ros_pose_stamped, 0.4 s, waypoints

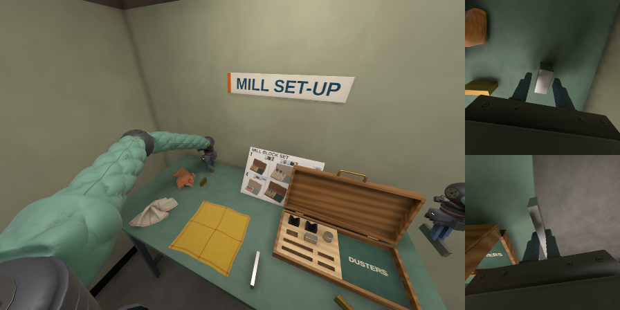R 805 -621 969, -22 -4 -98, 15 -99 0, 14. L 960 542 903, 0 0 -100, 96 -28 0, 43. Base. Head 22 32. Camera 151 31 1610, 78 32 -54, 37 -93 -1
right_pose: {position: {x: 0.8050, y: -0.6212, z: 0.9692}, orientation: {x: 0.991, y: 0.076, z: -0.110, w: 0.011}}
right_gripper: {position: 0.0138}
left_pose: {position: {x: 0.9596, y: 0.5418, z: 0.9028}, orientation: {x: 0.799, y: 0.601, z: -0.002, w: 0.000}}
left_gripper: {position: 0.0428}
base: {forward: 0.0000, left: 0.0000, turn_left: 0.000}
head: {pan: 0.384, tilt: 0.558}

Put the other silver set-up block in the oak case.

right_pose: {position: {x: 0.7310, y: -0.6203, z: 0.9774}, orientation: {x: 0.991, y: 0.076, z: -0.112, w: 0.009}}
right_gripper: {position: 0.0069}
left_pose: {position: {x: 0.9593, y: 0.5418, z: 0.8959}, orientation: {x: 0.799, y: 0.601, z: 0.002, w: 0.001}}
left_gripper: {position: 0.0028}
base: {forward: -0.0001, left: 0.0000, turn_left: 0.000}
